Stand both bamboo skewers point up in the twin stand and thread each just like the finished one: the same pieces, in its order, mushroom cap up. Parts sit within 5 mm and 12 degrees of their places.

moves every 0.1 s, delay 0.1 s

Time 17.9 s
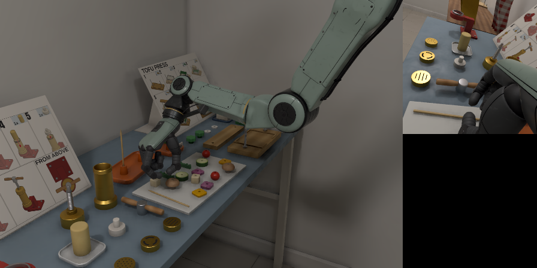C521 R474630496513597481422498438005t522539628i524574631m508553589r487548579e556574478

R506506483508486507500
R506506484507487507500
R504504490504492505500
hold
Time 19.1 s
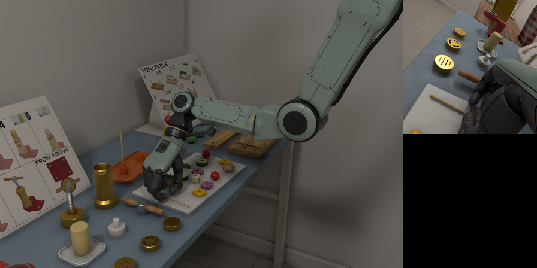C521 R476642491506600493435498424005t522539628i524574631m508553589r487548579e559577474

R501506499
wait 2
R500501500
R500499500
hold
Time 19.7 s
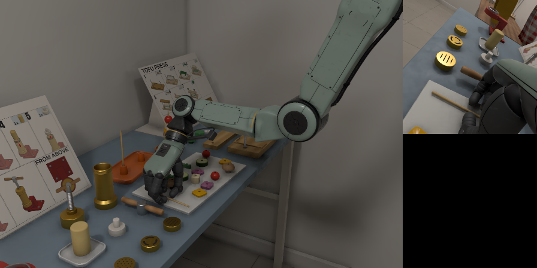C521 R476643491505600493435498424005t522539628i524574630m508553589r487548579e559577474

hold
Ri500498500
Rt500504500i501495500
Ri501495500
Rt500504500i501495500
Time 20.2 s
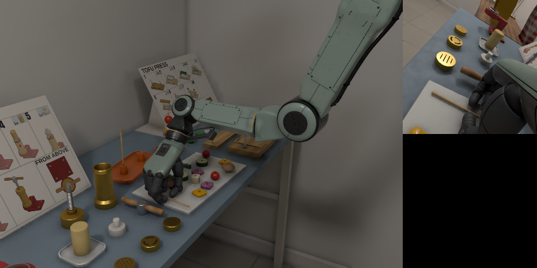C521 R476643491505600493435498424000t522542628i525570631m508553589r487548579e559577474

Rt500503500i500495500
Rt500503500i500495500
Rt500503500i500495500
Rt500504500
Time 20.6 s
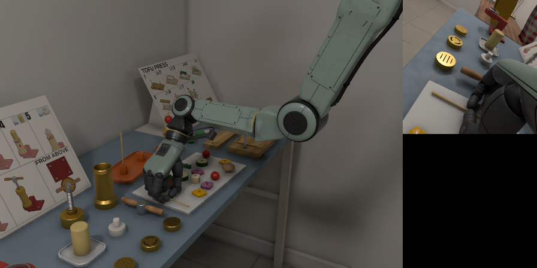C521 R476643491505600493435498424000t522545629i525565631m508553589r487548579e559577474

Rt500504500
Rt500501499i500498498
Rt500502498i501496497m500499496r500500497
Ri501495497r500500496
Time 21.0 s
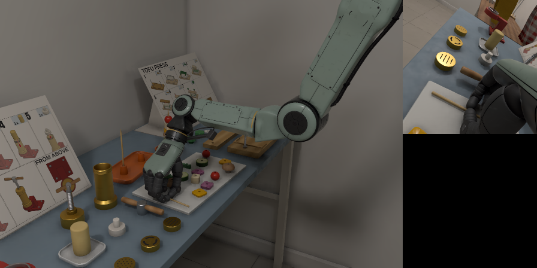C521 R476643491505600493435498424000t522546629i525564631m508553589r487548579e559577474

Rt500504498m500500496
Rm500500496r500500497
R500496500t501503498m500500496r500500497
R500492500i501496498m500500496r500500497
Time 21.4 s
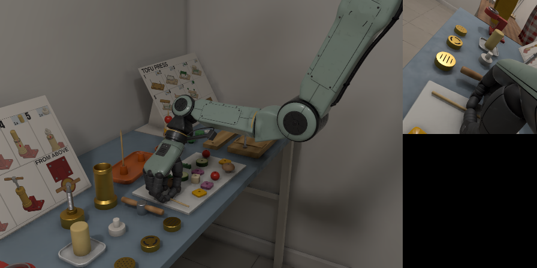C521 R476643491505600493435498424000t522546629i525563631m508553583r487549575e559577474

R500487500501500501500r500501497
R500482501502501502500t500503499
R499476505505502507500i500497499r500501500
R498473511509503511500m500500501
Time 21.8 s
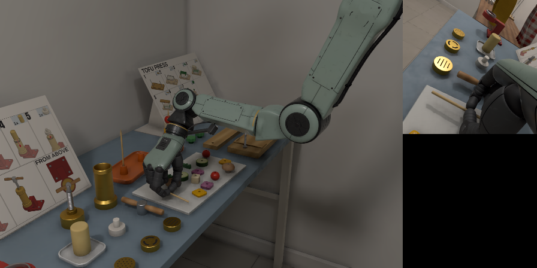C521 R475636492502600496435498424000t523545629i525563631m508553580r487549571e562578472

R496476518511504513500
R493481523512504513500
R491485527512504513500m500500501
R490488528512504513500
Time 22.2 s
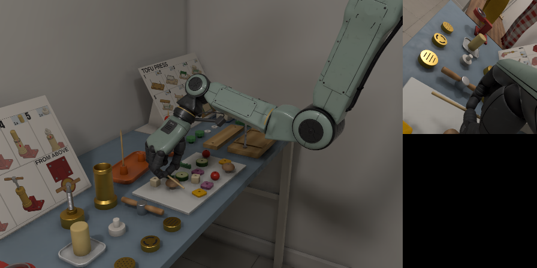C521 R471625503481597516430498429000t522546629i525563631m508553581r487550572e569580468

R490490529512505513500r500500501
R491491529513505513500
R490492530513505512500
R489494530513505512500
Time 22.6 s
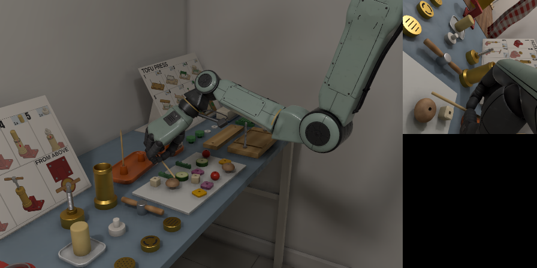C521 R467621515466588533426497433000t522546629i525563631m508553582r487550573e572581467

R488497531514505512500
R488499531514505512500
R488500531514506512500
R488500532514506511500
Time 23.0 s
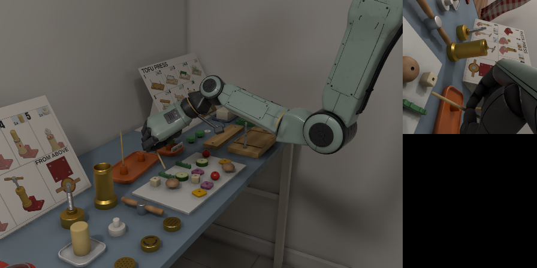C521 R460619532454570554421496439000t522546629i525563631m508553582r487550573e574581467

R486501532514506511500
R484501531514506511500
R483501530514506511500
R482499529514506510500
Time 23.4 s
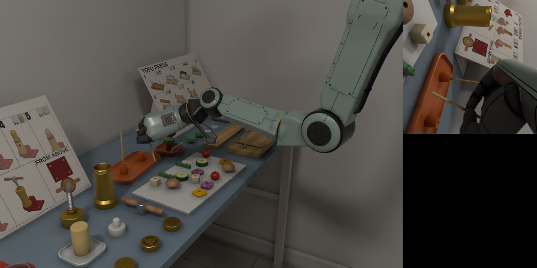C521 R455618545451552569417495445000t522546629i525563631m508553582r487550573e571581469

R483498525513506508500
R485498520511505507500
R487498515508504505500
R490498511506503503500
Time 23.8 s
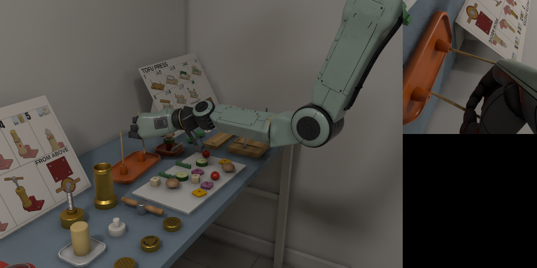C521 R448616556452533581413494451000t522546629i525563631m508553582r487550573e565579473

R495499506504502502500
R499500501
hold
hold
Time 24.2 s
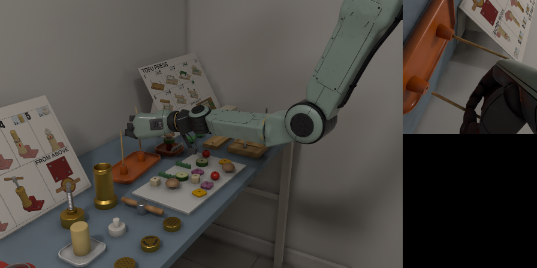C521 R446616558453528584412495453000t522546629i525563631m508553582r487550573e564578474

R500503499
R500506499
R499506499
R499504500
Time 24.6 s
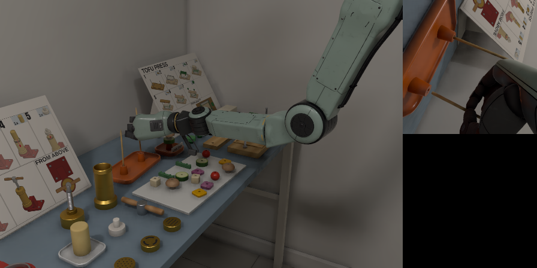C521 R446617558453528584412495453000t522546629i525563631m508553582r487550573e564578474

R500505499
R501506499
R501505499
hold
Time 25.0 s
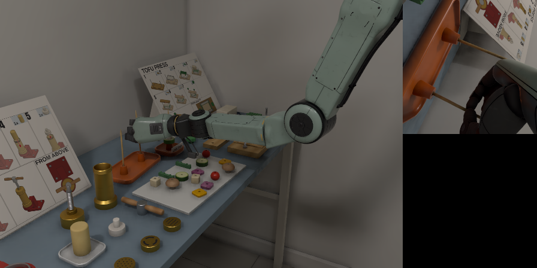C521 R446620558453528584412495453000t522546629i525563632m508553582r487550573e564578474

hold
hold
R502503497
R503506494499500500500
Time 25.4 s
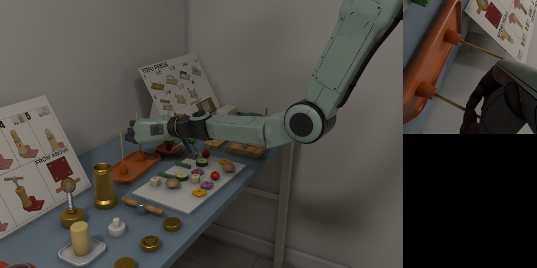C521 R446620557453528584412495453000t522546629i525563632m508553582r487550573e564578474

R503509494
R501511497499500499500
R500510499
R500508500
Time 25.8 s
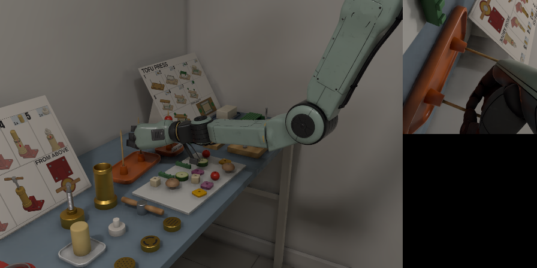C521 R447625556453530583412495453000t522546629i525563631m508553582r487550573e564578473

hold
hold
hold
hold
Rt501501501i500499501m500500501
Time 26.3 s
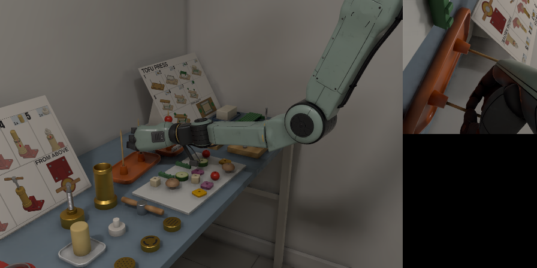C521 R447626556453530583412494453000t522546629i525563632m508553582r487550573e564578474

Rt501493509i497512512m500500502
R500501500t500472519i495536519m500500503r500499502
Rt499452518i494552514m499500506r500499505
Rt498454509i498545504m499500506r500499506
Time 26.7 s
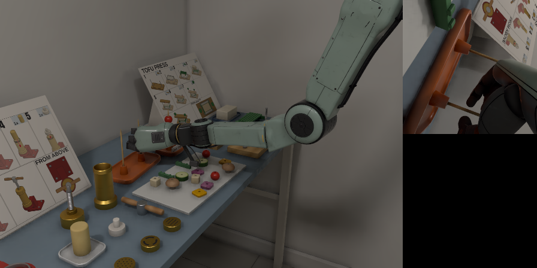C521 R447626556453530583412495453053t522508650i519608651m508552587r487549577e564578474

Rt500474501i500525498
Rt499488498i501510498m500500502
Rt499494498
hold
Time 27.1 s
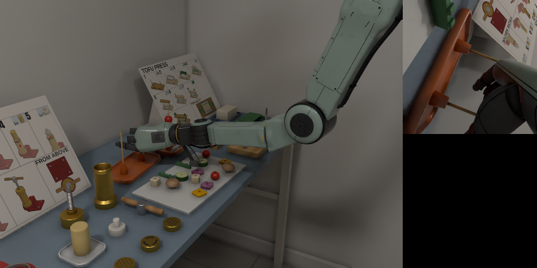C521 R447626556453530583412495453080t520489648i520625649m508552590r487549579e564578474

R500500499t499504500i500498500
R503499494498500499500t499508501i500495501
R506497489497500498500t500511501i500492501
R508496488497501498500t500511500i500491501
